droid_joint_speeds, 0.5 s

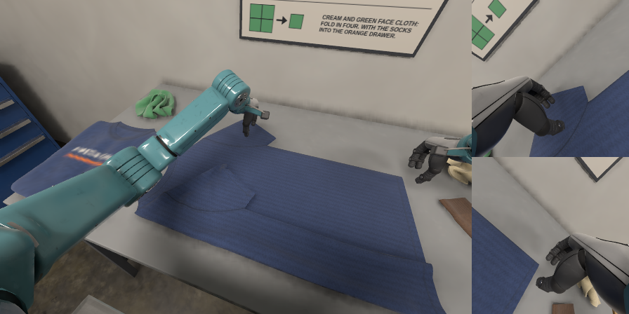R joints 97 48 -94 80 -115 53 -139, 662 -306 887, -1 -1 -100, 100 0 -1, 40, tips 15 19 124, 21 74 125, 4 74 125. L joints 64 17 -37 77 21 -78 31, 689 169 887, 8 -1 -100, -100 -1 -8, 41, tips 15 -19 125, 21 -74 125, 4 -74 126. Torso joints 239. Base. Head 20 46. Camera 172 28 1295, 66 24 -72, 34 -94 0

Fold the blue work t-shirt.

[-0.07, 0.04, 0.17, 0.07, -0.08, 0.08, -0.01, 0.58, 0.000, 0.000, 0.000, 0.000, 0.000, 0.000, 0.000, 0.000, 0.000, -0.05, -0.06, 0.14, 0.08, -0.11, -0.07, -0.08, 0.58, 0.000, 0.000, 0.000, 0.000, 0.000, 0.000, 0.000, 0.000, 0.000, -0.025, 0.000, 0.000, 0.000, 0.00, 0.00]
